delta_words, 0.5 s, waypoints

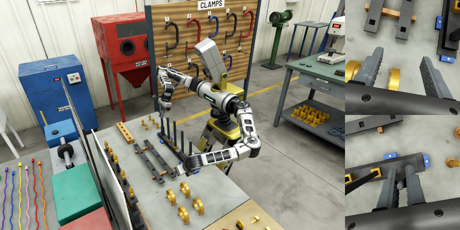R -115 825 1302, -29 94 -17, -51 0 86, 12. L 6 873 828, -32 79 53, 86 0 51, 55. Base. Camera 1019, -2 53 85, 100 4 0

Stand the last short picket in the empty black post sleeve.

R down 13 tipaway 0 close 12 L down 1 ccw 1 tipright 1 open 1 B500500500
